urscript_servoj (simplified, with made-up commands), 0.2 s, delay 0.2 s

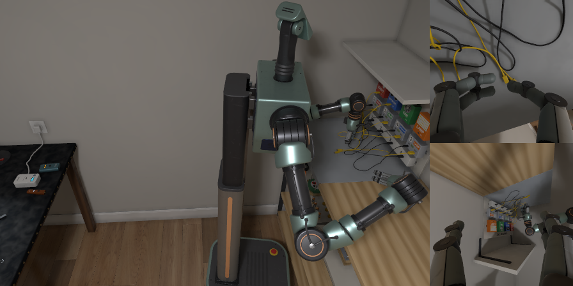R joints 11 41 122 86 -80 -127, 476 -177 286, 30 76 -58, -93 36 0, 126, tips 0 -75 146, 12 74 147, -12 74 147. L joints 10 23 104 21 -109 69, 468 356 75, 7 5 -100, -43 -90 -8, 17, tips 0 18 130, 12 -17 131, -12 -17 130. Torso joints 799. Base. Camera -70 -1085 1096, -9 79 -60, 99 11 0
right: servoj([0.1868, 0.7081, 2.1219, 1.4936, -1.3999, -2.2148])
right: rq_move(0)
right: set_thumb([0.000, -0.075, 0.146])
right: set_index([0.012, 0.074, 0.147])
right: set_middle([-0.012, 0.074, 0.147])
left: servoj([0.1661, 0.3988, 1.8228, 0.3625, -1.9010, 1.2063])
left: rq_move(220)
left: set_thumb([0.000, 0.018, 0.130])
left: set_index([0.012, -0.017, 0.131])
left: set_middle([-0.012, -0.017, 0.130])
set_torso([0.799])
set_base([0.000, 0.000, 0.0000])

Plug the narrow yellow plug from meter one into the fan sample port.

right: servoj([0.1874, 0.7073, 2.1211, 1.4930, -1.4008, -2.2151])
left: servoj([0.1242, 0.4370, 1.7916, 0.4431, -1.8746, 1.7692])
left: set_index([0.012, -0.016, 0.131])
left: set_middle([-0.012, -0.017, 0.131])
set_base([0.000, 0.000, -0.0001])
